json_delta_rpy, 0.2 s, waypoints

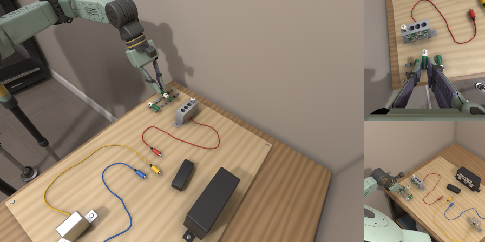R 726 48 74, 43 -29 -86, -77 -61 -18, 13. Base. Camera 733 -494 530, 11 64 -76, 99 -6 9

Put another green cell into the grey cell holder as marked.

{"arm": {"position": {"x": 16.4, "y": -8.4, "z": 13.0}, "rotation": {"roll": 15.1, "pitch": -9.0, "yaw": -16.8}, "grip": 0.06}, "base": {"forward": 0.1, "left": 0.1, "turn_left": 0.0}}
